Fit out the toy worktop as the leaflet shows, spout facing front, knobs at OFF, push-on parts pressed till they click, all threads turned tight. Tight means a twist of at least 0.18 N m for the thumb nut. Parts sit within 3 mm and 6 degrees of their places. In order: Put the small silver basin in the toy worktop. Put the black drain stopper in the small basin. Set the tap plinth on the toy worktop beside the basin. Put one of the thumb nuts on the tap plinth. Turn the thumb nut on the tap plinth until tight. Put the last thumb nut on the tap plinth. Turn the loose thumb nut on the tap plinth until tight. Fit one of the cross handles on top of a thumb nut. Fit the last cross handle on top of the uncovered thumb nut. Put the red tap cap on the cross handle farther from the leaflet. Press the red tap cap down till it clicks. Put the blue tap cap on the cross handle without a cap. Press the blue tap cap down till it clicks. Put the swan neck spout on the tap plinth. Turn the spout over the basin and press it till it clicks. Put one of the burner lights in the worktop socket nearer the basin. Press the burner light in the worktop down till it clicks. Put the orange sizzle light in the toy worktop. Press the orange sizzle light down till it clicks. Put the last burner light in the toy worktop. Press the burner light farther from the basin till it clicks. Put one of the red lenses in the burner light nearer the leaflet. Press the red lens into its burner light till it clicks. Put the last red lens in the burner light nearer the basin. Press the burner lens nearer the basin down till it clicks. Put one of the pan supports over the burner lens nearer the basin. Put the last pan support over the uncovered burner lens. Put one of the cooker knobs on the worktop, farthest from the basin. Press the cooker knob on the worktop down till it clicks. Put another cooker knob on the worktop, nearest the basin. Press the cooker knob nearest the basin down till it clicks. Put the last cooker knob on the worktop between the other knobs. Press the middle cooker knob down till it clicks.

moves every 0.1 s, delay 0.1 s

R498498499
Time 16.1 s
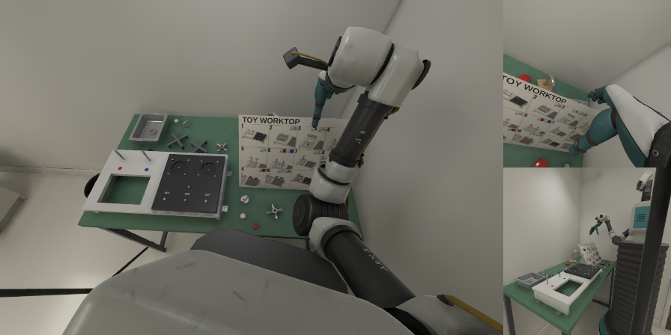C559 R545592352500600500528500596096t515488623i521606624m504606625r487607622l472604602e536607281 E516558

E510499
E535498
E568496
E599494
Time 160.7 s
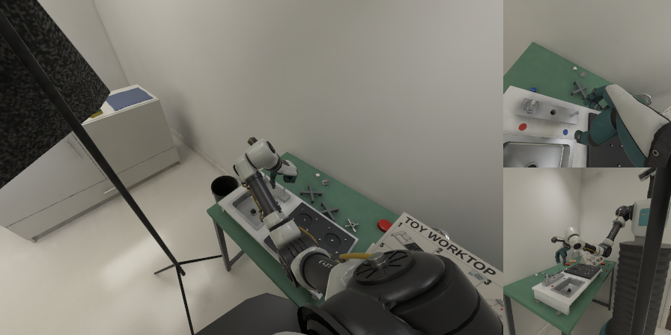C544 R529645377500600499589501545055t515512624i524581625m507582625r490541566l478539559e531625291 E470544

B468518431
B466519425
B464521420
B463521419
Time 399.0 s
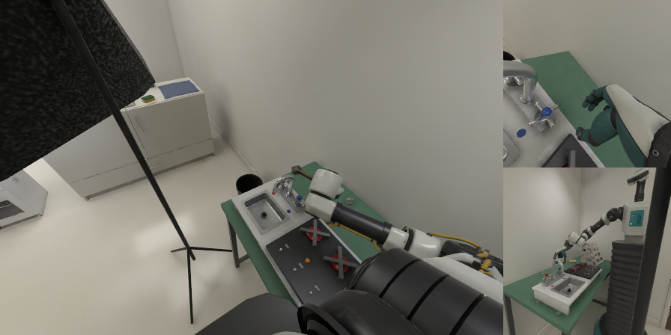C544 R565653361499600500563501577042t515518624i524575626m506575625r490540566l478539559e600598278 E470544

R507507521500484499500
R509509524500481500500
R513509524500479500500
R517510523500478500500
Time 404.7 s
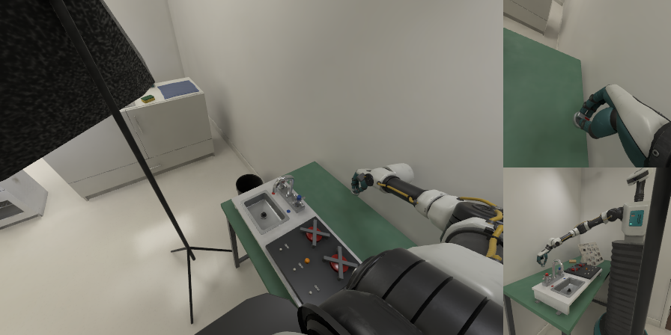C544 R615663386500600500496500600008t515535624i523558626m506557625r491540558l479540552e605577291 E470544

R496483498r499501499l500501499
R497492498
hold
Rr500501499l500501499
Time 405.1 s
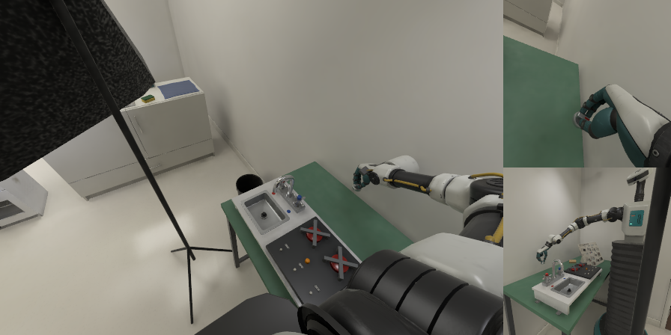C544 R615659386500600500496500600008t515535624i523558626m506557625r490541557l478541551e606569293 E470544

hold
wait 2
R498497497
R498497496
hold
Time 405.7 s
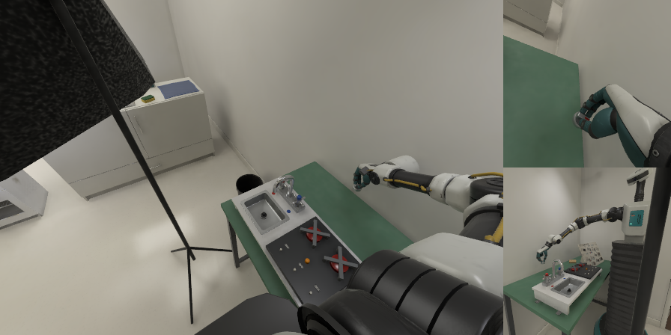C544 R615659386500600500496500600008t515535624i523558626m506557625r490542556l478542551e606568293 E470544

hold
hold
hold
B494502500
B482507500
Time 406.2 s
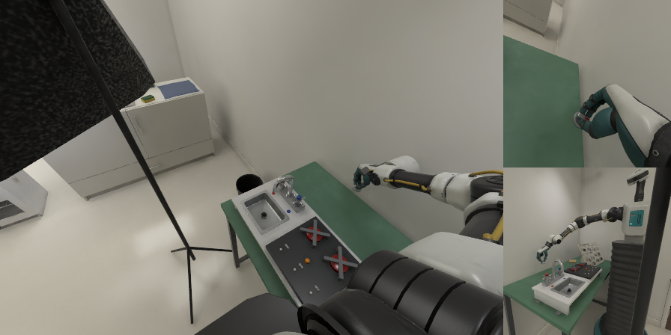C544 R615660385500600500496500600008t515535624i523558626m506557625r490542556l478542551e606568293 E470544

B467513500
Rt500512496r500501500 B455518499
B447521499
B443522499
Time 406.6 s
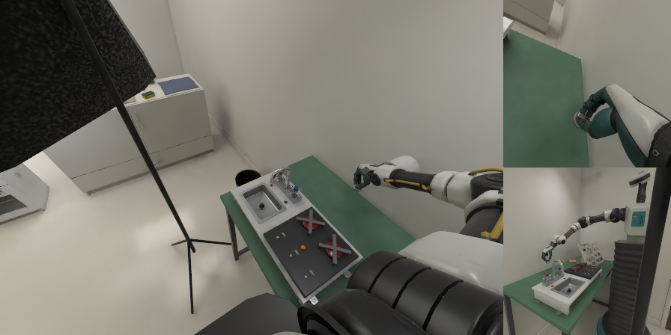C544 R615660385500600500496500600008t514535624i523558626m506558625r490543556l478542551e606566293 E470544

R497495495 B443521500
B449519500
B459516499
B471512499
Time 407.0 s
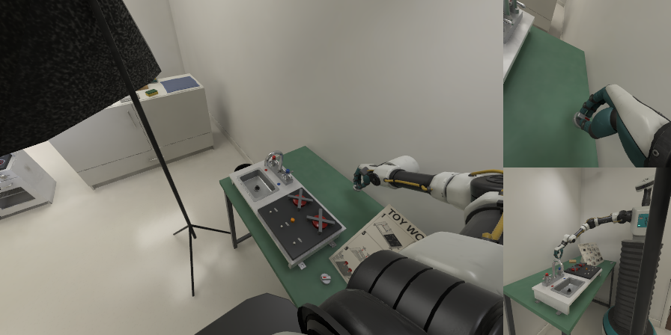C544 R614659387500600500496500600008t514535624i523558626m506558625r490543556l478542551e605568296 E470544

B485506500
hold
hold
hold
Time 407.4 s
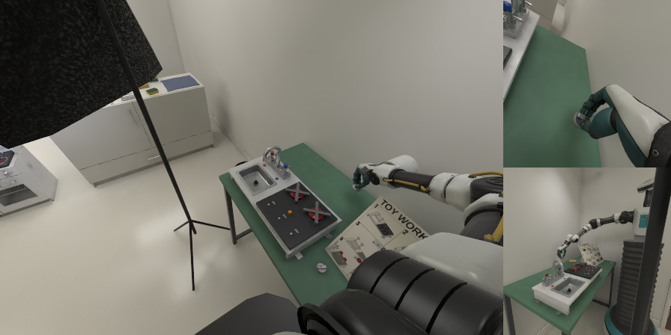C544 R614659386500600500496500600008t514535624i523558626m506558625r490543556l478542551e606568294 E470544

R499498498
hold
hold
hold
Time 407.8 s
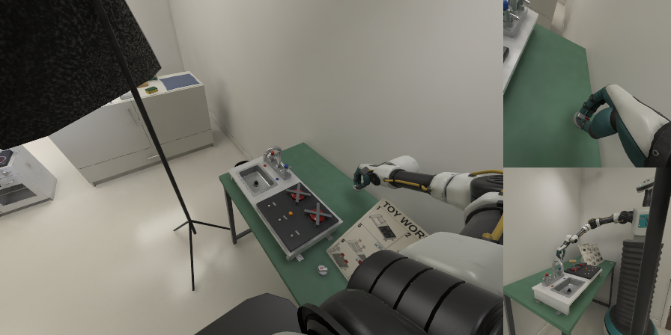C544 R615659386500600500496500600008t514535624i523558626m506558625r490543556l478542551e606567294 E470544

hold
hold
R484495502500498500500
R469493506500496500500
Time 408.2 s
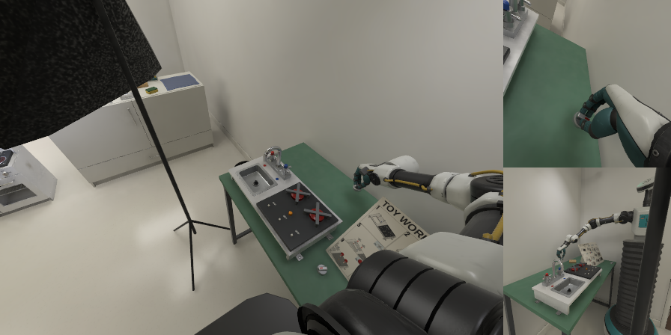C544 R613659386500600500495500600008t514535624i523558626m506558625r490543556l478542551e606568293 E470544

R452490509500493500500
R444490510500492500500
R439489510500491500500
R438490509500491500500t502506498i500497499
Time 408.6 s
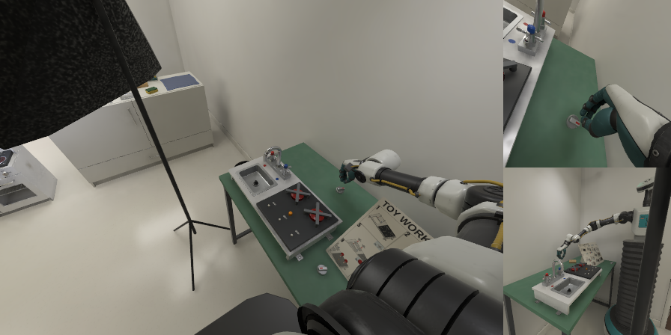C544 R594656391500600500485500599000t514543621i522553624m506553623r490543556l478542551e604577292 E470544

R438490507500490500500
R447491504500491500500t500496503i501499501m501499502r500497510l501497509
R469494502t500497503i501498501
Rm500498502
